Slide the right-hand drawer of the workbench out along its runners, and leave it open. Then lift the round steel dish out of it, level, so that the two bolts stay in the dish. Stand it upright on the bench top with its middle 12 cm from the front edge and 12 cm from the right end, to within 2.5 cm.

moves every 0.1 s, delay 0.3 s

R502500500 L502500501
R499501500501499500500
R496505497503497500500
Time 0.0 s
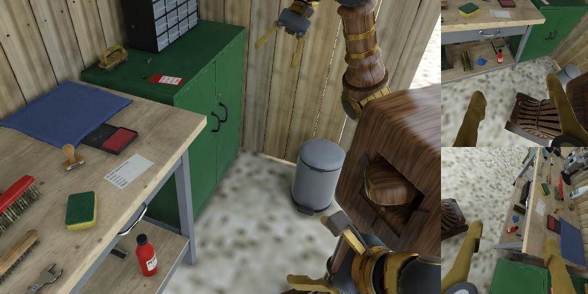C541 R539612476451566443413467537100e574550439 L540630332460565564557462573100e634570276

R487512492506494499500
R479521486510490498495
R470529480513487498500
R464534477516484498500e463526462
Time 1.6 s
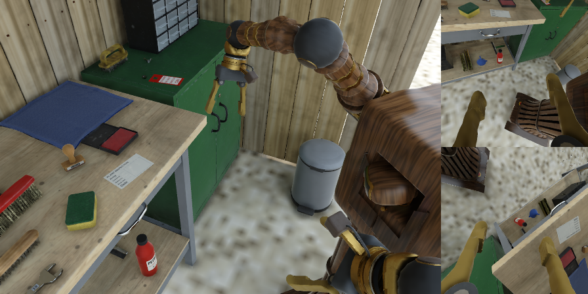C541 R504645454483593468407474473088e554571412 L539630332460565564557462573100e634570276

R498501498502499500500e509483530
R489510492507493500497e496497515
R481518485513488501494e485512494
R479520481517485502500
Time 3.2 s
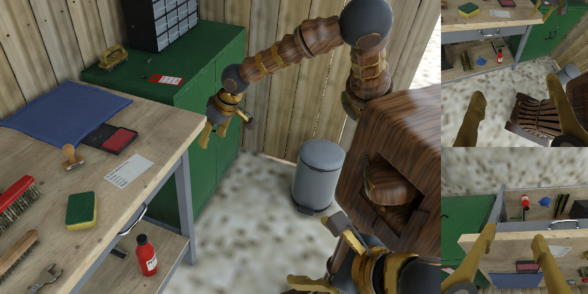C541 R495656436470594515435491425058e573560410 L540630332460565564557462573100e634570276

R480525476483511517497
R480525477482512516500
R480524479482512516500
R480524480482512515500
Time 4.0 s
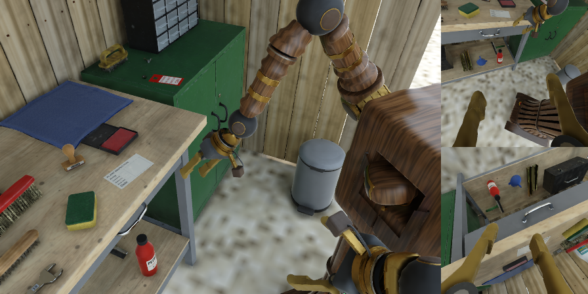C541 R481672418439579500433449446052e557561429 L540630332460565564557462573100e634570276

R480523480482512516497
R480524480483512516500e461556495
R480525480483512516500
R480525479483512516500
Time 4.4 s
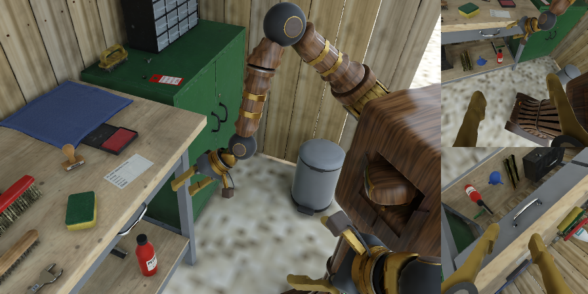C541 R474680411426567496438429468048e542573440 L540630332460565564557462573100e634570276

R479525480483512516496
R474525483484513516500
R468526487487514515500
R460525494492516512500
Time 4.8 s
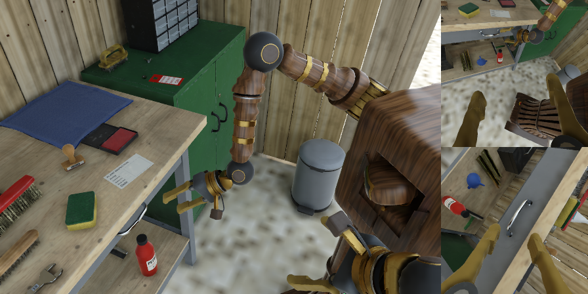C541 R468687405416554495447416488048e531589440 L540630332460565564557462573100e634570276

R455523500496516509500
R456519505499514506500
R461516506500510504497
R469512506
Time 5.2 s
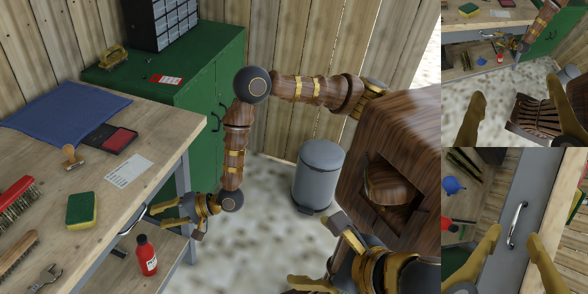C541 R455696400407537504463408510044e525606433 L540630332460565564557462573100e634570276

R478508505
R487504504
R495501503
hold
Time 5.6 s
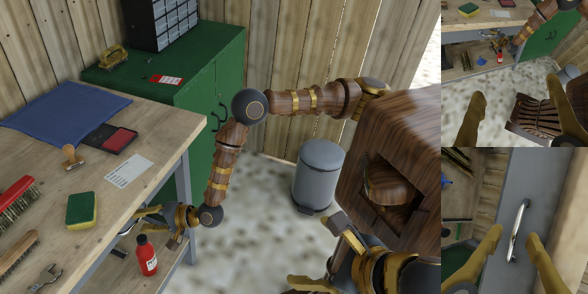C541 R442702401407533514469406515041e524619428 L540630332460565564557462573100e634570276

hold
hold
hold
hold
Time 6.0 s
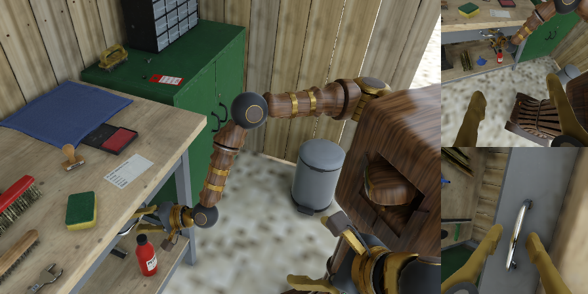C541 R440703401407533514469406515041e524621428 L540630332460565564557462573100e634570276

hold
R503498502
hold
R503498502
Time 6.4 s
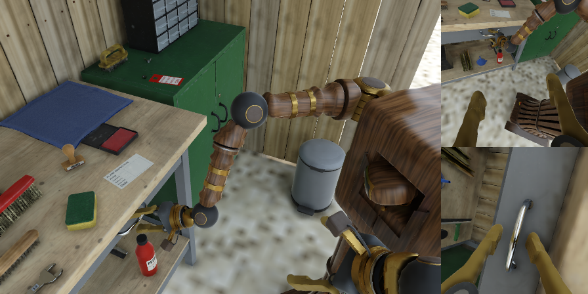C541 R440703402407533514469406514041e524621428 L540630332460565564557462573100e634570276

hold
hold
R502498501500500500483
R500499502
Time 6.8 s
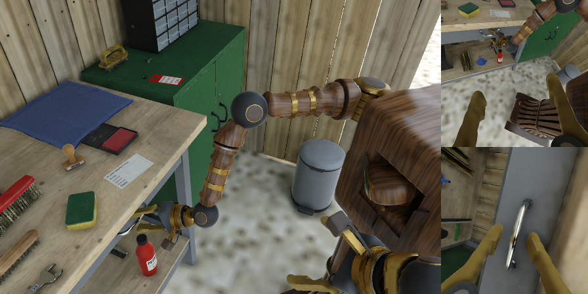C541 R440702402407533514469406514041e524621428 L540630332460565564557462573100e634570276

R498499502500500500460
R498500503
hold
hold
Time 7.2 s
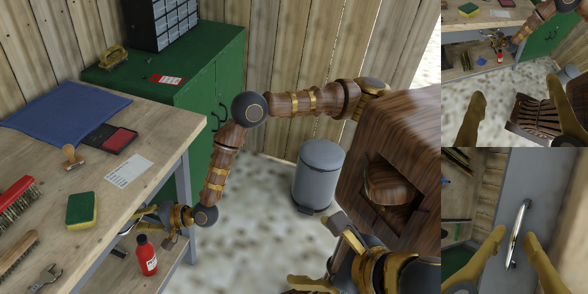C541 R440702402407533514469406514022e524621428 L540630332460565564557462573100e634570276

R501498502
R504498500
R510498498
R520498493
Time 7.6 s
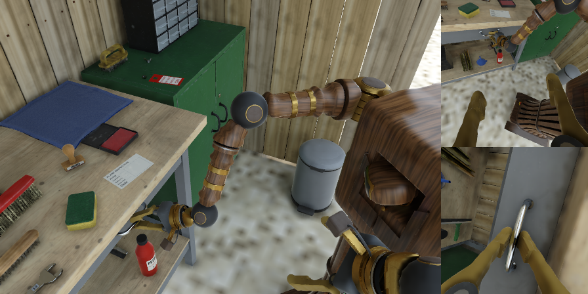C541 R440703402407534514468406514010e524621428 L540630332460565564557462573100e634570276

R533498487
R547499480498499498500
R560499473496497496500
R565499471495496494500
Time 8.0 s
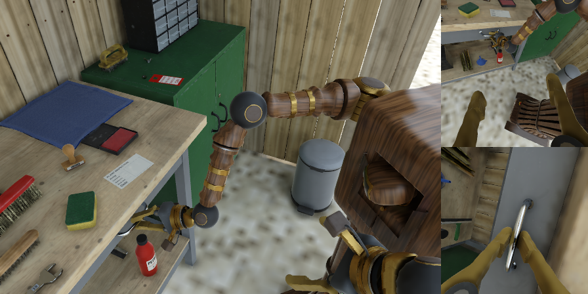C541 R441703401407533515469406514010e524621428 L539630332460566564556462573100e634570276

R564500471494495493500
R564500471493495492500
R566500469492494491500
R567500469492494491500
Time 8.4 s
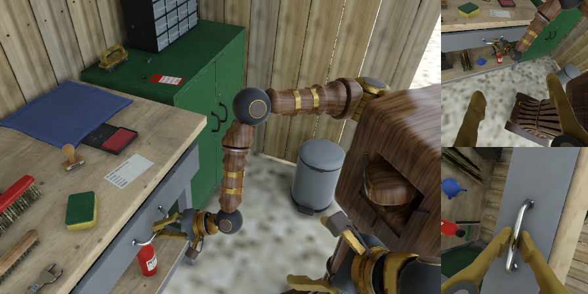C541 R459703393408537511465408517010e525617425 L539630332460565564557462573100e634570276

R567500469492494491500
R567500468492494491500
R567499468492494491500
R568499468492494491500
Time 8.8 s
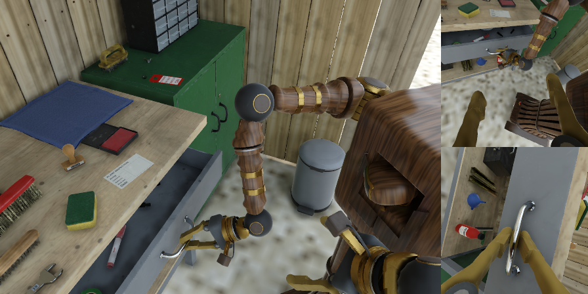C541 R476703385411545503456413522009e526612423 L539630332460565564557462573100e634570276

R567499468492494491500
R565499469492494492500
R561499470492494492500
R553498474493495493500
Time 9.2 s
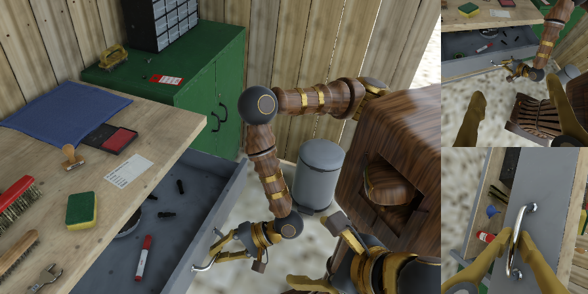C541 R499704374417555493446420526009e528611418 L539630332460565564557462573100e634570276

R543498479494496495500
R531498484495497496500
R521497489
R513497493
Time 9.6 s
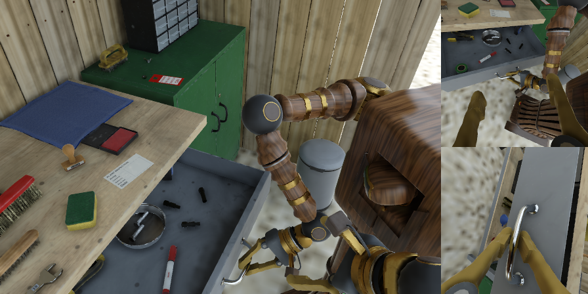C541 R518704366422561484438427529009e530613412 L539630332460565564557462573100e634570276

hold
hold
hold
hold
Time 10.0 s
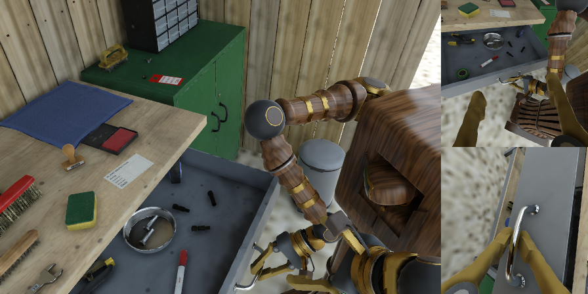C541 R523704363424562481435430530008e531615409 L539630332460565564557462573100e634570276

R501499501500500500500
hold
hold
hold
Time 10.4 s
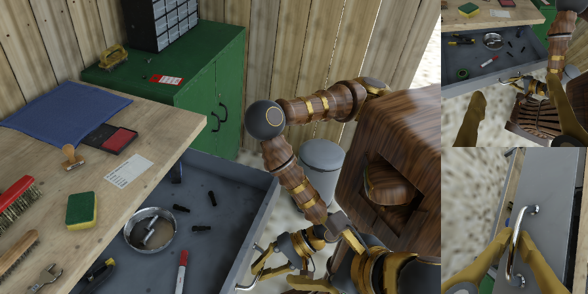C541 R524704363424562481435430530008e531615409 L539630332460565564557462573100e634570276

R501499501500500500524
hold
hold
R502499500
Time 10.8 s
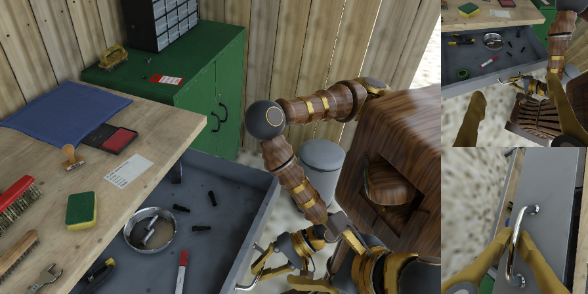C541 R524704363424562481435430530008e531615409 L540630332460565564557462573100e634570276

R503498500
R507494500499499500500
R512488501
R518475503500500500500
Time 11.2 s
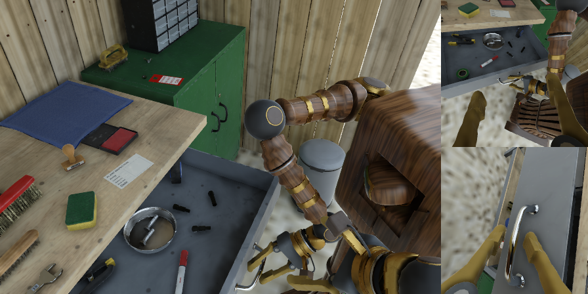C541 R524704363424562481435430530032e531615410 L540630332460565564557462573100e634570276

R519463506502501499500
R506452507505501497500
R488446508508502495500
R470446510510502494500
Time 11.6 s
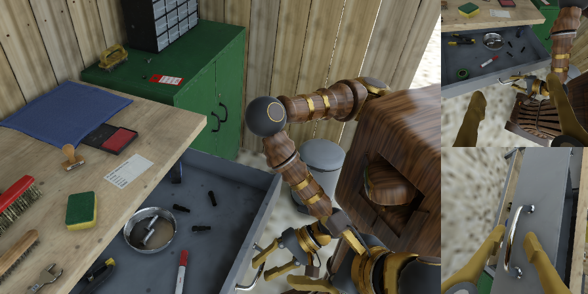C541 R526701363424562480435430530032e531613409 L540630332460565564557462573100e634570276

R460450512511503493500
R451460519511503493500
R446473525510503493500
R442488533509502494500
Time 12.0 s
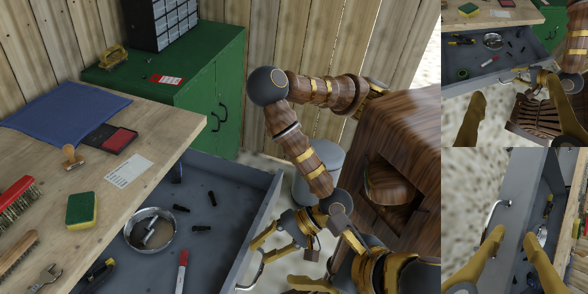C541 R525685365427567486432431526032e532598417 L540630332460565564557462573100e634570276

R442499537509502495500
R443509538508502495500
R446516537508502496500
R450524534507501496500
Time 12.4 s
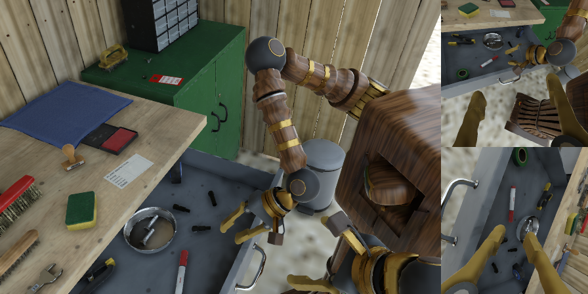C541 R505675374433574497427434519032e532589434 L540630332460565564557462573100e634570276

R454530531506501497497
R460536526504501498500
R466538522503501498500
R475533517
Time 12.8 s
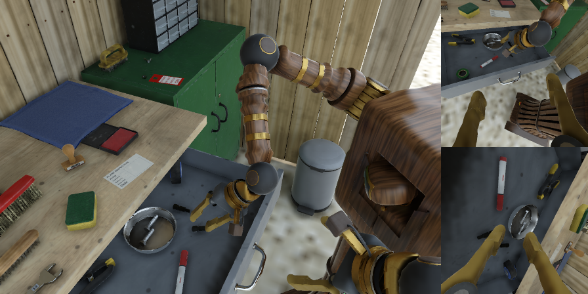C541 R489679384436577505424437516032e529592444 L540630332460565564557462573100e634570276

R483524512502500499500
R492513507
R498506503
hold
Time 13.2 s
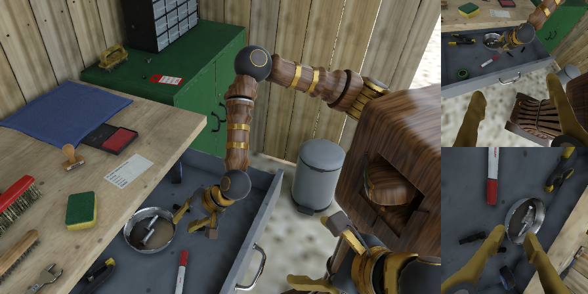C541 R475692392439579509423438514031e526600446 L540630332460565564557462573100e634570276

hold
hold
hold
hold
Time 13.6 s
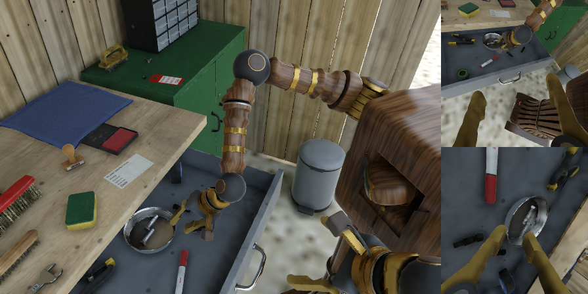C541 R474694393439579509422438513029e525602446 L540630332460565564557462573100e634570276

R499504502
R497510503
R492520505501501501500
R489527506
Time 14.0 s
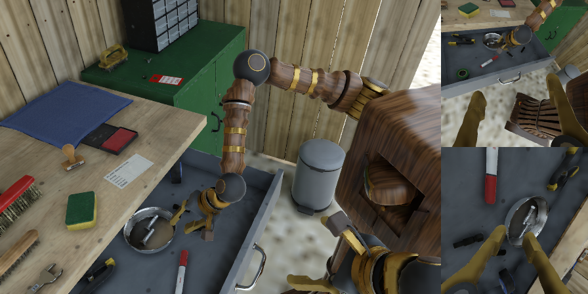C541 R474695393439579509422438513029e525602446 L540630332460565564557462573100e634570276

R487529506
R489528505
R492523504
R494517503
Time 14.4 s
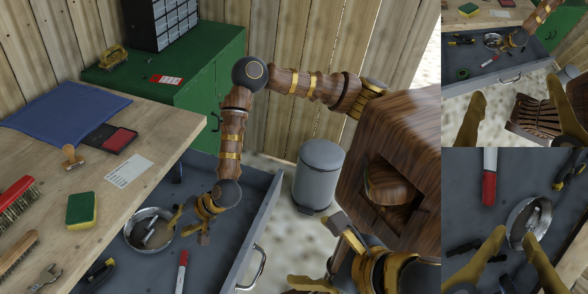C541 R471700394439578510423438513029e524606444 L540630332460565564557462573100e634570276

R497510502
hold
hold
R502500501500500500471
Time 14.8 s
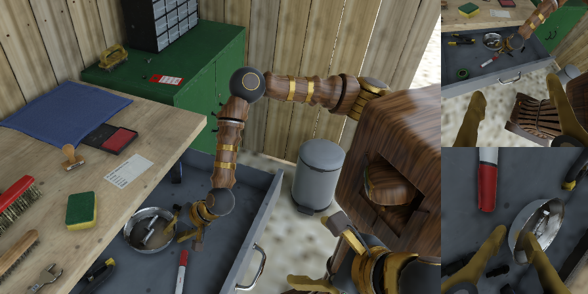C541 R467709395438578511423438513029e523612442 L540630332460565564557462573100e634570276

hold
hold
hold
hold
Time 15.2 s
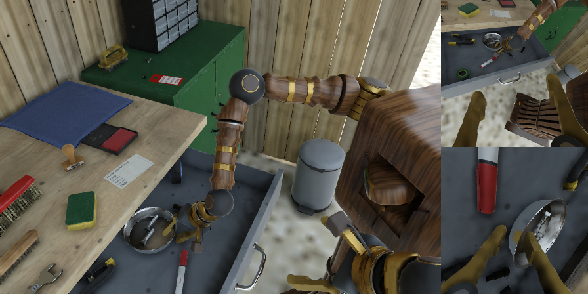C541 R467710395438578510423438513025e523613442 L540630332460565564557462573100e634570276

hold
hold
hold
hold
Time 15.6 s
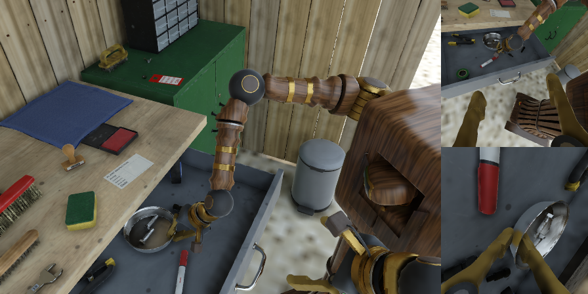C541 R467710395439579510422438513005e523613442 L539630332460565564557462573100e634570276

R502497501
R502496501
R502496501
hold
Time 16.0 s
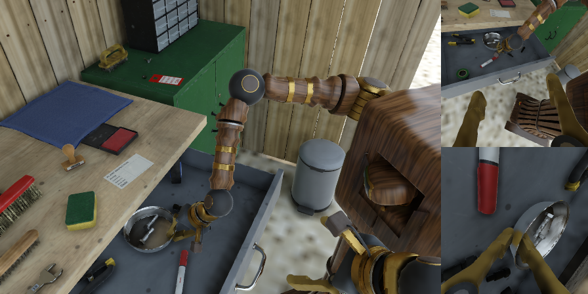C541 R467710395439579510422438513004e523613442 L539630332460565564557462573100e634570276

hold
hold
R503494500
R506489499
R511482497
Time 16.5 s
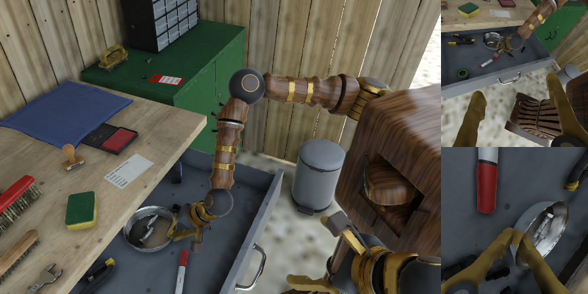C541 R467710395439579510422438513004e523613442 L540630332460565564557462573100e634570276

R518475494
R526474490
R534477486e502493489
R537482484
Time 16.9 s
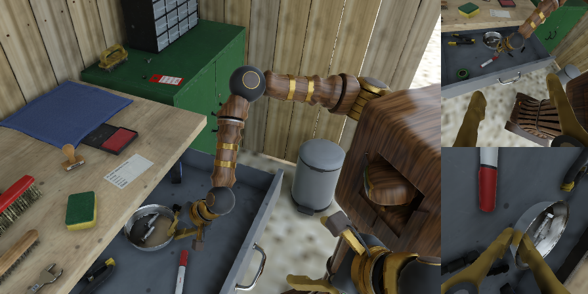C541 R468706394439579510422438513004e523611443 L539630332460565564557462573100e634570276

R535486485
R528489489
R521493492
R513496496
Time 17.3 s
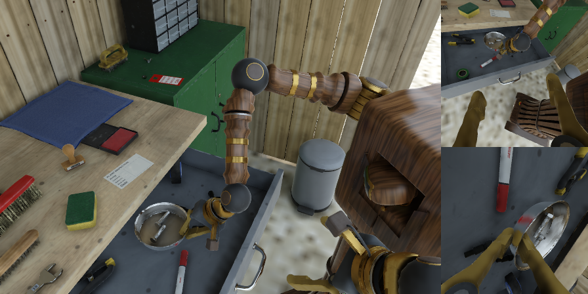C541 R478700390439579510423438513004e524606442 L540630332460565564557462573100e634570276

hold
R503497500500500502500
hold
hold
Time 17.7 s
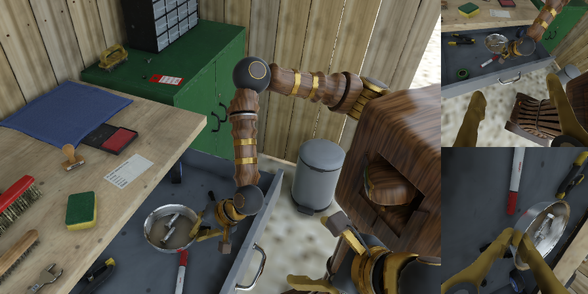C541 R484698387439579510422438513004e525604439 L540630332460565564557462573100e634570276

hold
R502494501
R503488502
R504476504500501501500
R505465505500502501500
